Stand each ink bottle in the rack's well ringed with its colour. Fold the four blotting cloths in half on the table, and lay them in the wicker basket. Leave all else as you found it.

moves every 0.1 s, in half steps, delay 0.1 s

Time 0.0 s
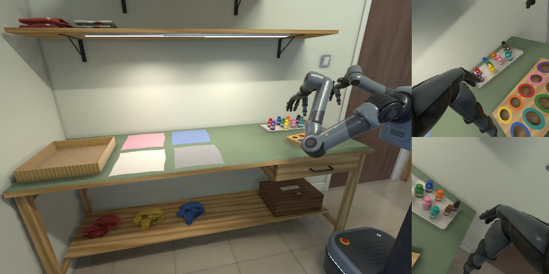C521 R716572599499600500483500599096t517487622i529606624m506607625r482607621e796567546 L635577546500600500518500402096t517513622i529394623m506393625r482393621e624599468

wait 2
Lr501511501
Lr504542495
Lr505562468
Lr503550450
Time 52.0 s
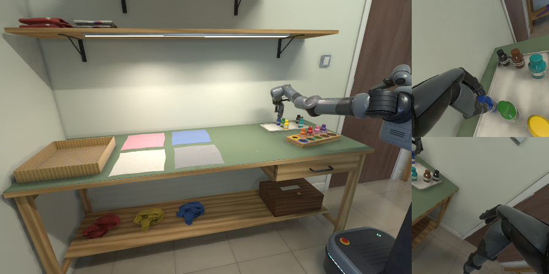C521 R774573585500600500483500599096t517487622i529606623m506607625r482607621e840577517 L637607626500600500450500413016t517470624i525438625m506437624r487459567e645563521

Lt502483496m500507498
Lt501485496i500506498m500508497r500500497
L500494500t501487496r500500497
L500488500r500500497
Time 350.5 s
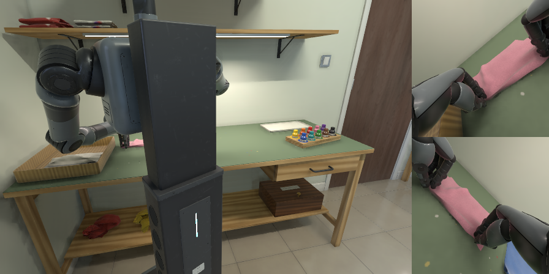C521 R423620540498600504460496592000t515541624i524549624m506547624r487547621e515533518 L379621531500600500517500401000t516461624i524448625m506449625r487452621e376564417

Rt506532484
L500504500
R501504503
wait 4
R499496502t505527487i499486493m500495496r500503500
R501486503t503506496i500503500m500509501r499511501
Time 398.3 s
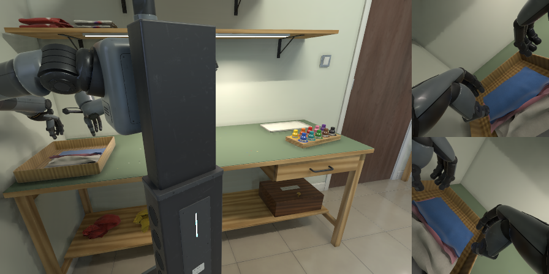C521 R351587503499600509461491592037t517520623i526574624m506574624r485574621e449526502 L308589494498600509514509401036t517479623i526427625m506427624r485426621e338519383

R529480508497496501500t500483500i502516500m500517500r499515500 L522484500498498499500t500516500i502484500m500484500r499486500
R539474515497496501500t500482500i502517500m500517500r498517500 L530478502498496499500t500518500i502483500m500483500r499484500
R549468518496494500500t500484500i502517500m500517500r498517500 L536474502498494499500t500517500i501485500m500483500r499484499
R562464522496494500500t500483498i501513500m500517500r499514500 L545470502496494498500t500518499i501485499m500483500r499485499
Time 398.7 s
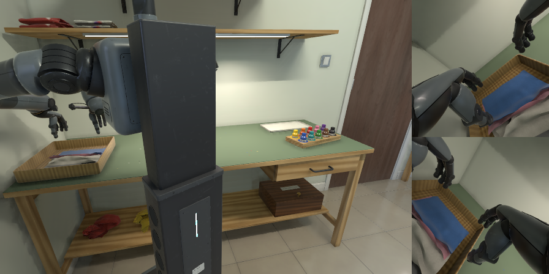C521 R359581506498600507458493590081t517498624i528596625m506596625r483596621e457524510 L313584494498600508517508402079t517501624i528405625m506405625r483406621e338518381

R574466525496492498500e575480549 L553468503496494498500t500512498i501490499m500488500r499487500
R585474530496492498500i500505499r499506500e586478547 L562466502496492500500i501494499
R590482534496492498500e598484541 L572470500496490500500
R595492536496492498500e599484533 L581476498498490499500r500499500
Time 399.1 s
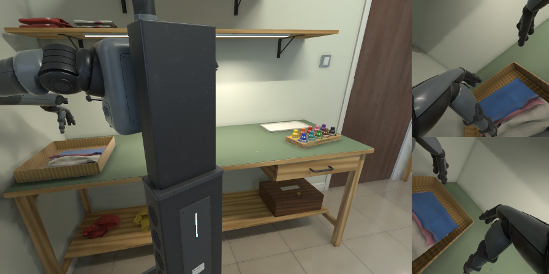C521 R377575512497600504452495588096t517487622i529605624m506607625r482606621e476521520 L327577495498600505523505403096t517512622i529395624m506393625r482393621e338516379

R595498536497492497500 L585484495496490498500
R594500535497492497500 L584490492496490498500
R594500535497492497500 L583494494496490498500
R594500533496492498500 L583496494496490498500
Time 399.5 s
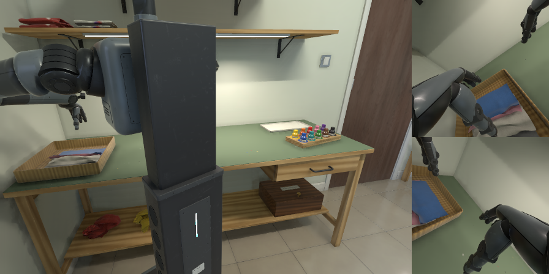C521 R397575520498600503447497585096t517487622i529605624m506607625r482607621e499517524 L345575494499600503531503405096t517513622i529394624m506393625r482393621e338518379

R594500535496492498500e605466492 L581496493496488498500
R590502534497492497500 L575496493498490499500
R583500531499492497500 L565496495498492499500
R572500526498494499500 L556496496496494498500
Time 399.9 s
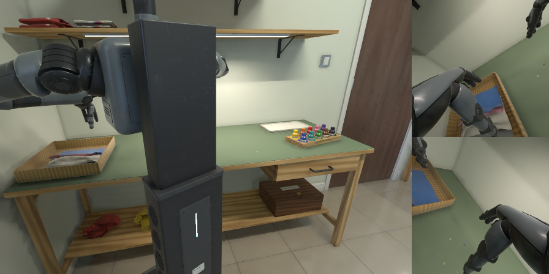C521 R417575527499600501442499581096t517487622i529605624m506607625r482607621e520511522 L361574492499600502538502408096t517513622i529394624m506393625r482393621e338523383

R562500524498494499500 L547496496498494499500
R549500518 L536498496498494499500
R539500515498498499500 L529498497498496499500
R526500511498498499500 L520498500
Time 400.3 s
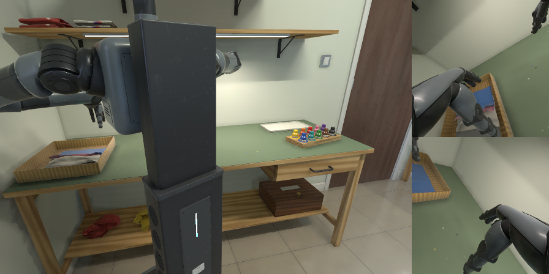C521 R428575532499600500439500579096t517487622i529605624m506607625r482607621e532505517 L370573492500600500542500409096t517513622i529394624m506393625r482393621e339525387

R515500506 L511500500
R506500502 L504500500
R502500501
hold
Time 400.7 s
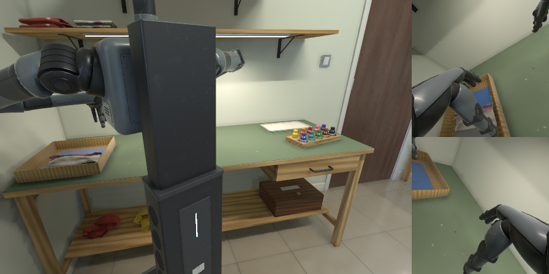C521 R430575532500600500438500579096t517487622i529605624m506607625r482607621e534504516 L371573492500600500542500409096t517513622i529394624m506393625r482393621e339526388

hold
hold
hold
R500500500
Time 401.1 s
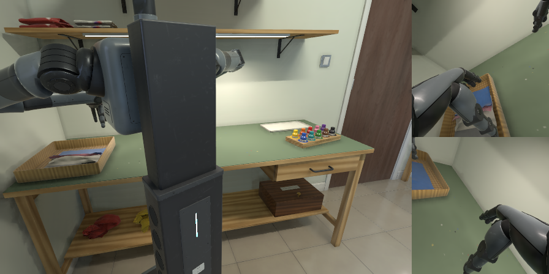C521 R430575532500600500439500579096t517487622i529605624m506607625r482607621e534504516 L371573492500600500542500409096t517513622i529394624m506393625r482393621e339526388

hold
hold
hold
hold
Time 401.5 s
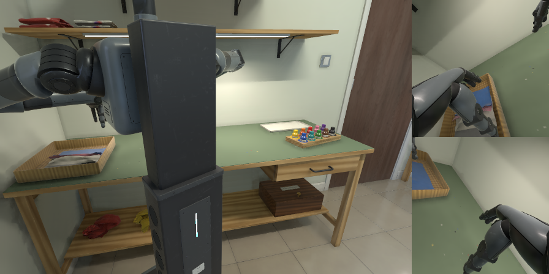C521 R430575532500600500439500579096t517487622i529605624m506607625r482607621e534504516 L371573492500600500542500409096t517513622i529394624m506393625r482393621e339526388

done
